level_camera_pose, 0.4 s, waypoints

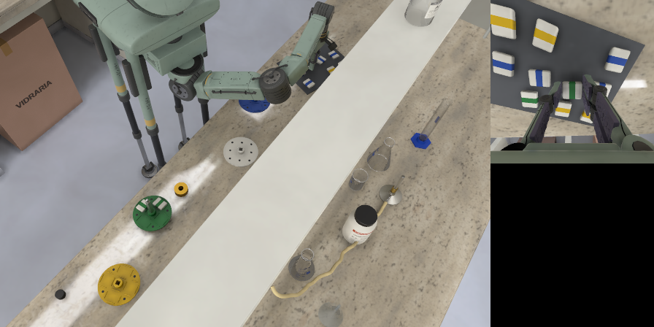R 304 1272 1267, 0 100 0, -62 0 -78, 35. Base. Camera 2219, 2 86 52, 100 -2 0
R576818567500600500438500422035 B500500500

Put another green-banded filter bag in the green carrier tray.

R567810554500600500438499422033
